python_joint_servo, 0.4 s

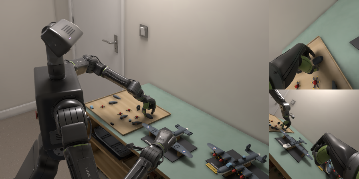R joints 3 51 -19 125 65 -24 -14, 440 -135 159, 45 47 -76, 55 53 65, 0, tips 21 44 80, 18 47 124, 6 44 74, -10 40 66, -22 38 59. L joints 69 56 -94 96 36 -58 81, 539 328 27, 0 0 -100, -93 -36 0, 21, tips 15 -21 124, 15 -72 125, 7 -44 74, -10 -40 66, -21 -39 59. Torso joints 461. Base. Camera -28 -1123 969, 28 85 -45, 95 -31 1
right.servo_j([0.055, 0.897, -0.337, 2.185, 1.131, -0.424, -0.242])
right.gripper.move(0.000)
right.move_thumb(0.021, 0.044, 0.080)
right.move_index(0.018, 0.047, 0.124)
right.move_middle(0.006, 0.044, 0.074)
right.move_ring(-0.010, 0.040, 0.066)
right.move_little(-0.022, 0.038, 0.059)
left.servo_j([1.197, 0.985, -1.635, 1.671, 0.623, -1.018, 1.420])
left.gripper.move(0.021)
left.move_thumb(0.015, -0.021, 0.124)
left.move_index(0.015, -0.072, 0.125)
left.move_middle(0.007, -0.044, 0.074)
left.move_ring(-0.010, -0.040, 0.066)
left.move_little(-0.021, -0.039, 0.059)
torso.move(0.461)
base.move(0.000, 0.000, 0.000)

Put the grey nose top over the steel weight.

right.servo_j([0.056, 0.897, -0.338, 2.184, 1.131, -0.424, -0.242])
right.move_index(0.018, 0.048, 0.125)
right.move_middle(0.006, 0.044, 0.075)
left.servo_j([1.177, 0.975, -1.637, 1.651, 0.606, -1.001, 1.430])
left.move_index(0.016, -0.072, 0.125)
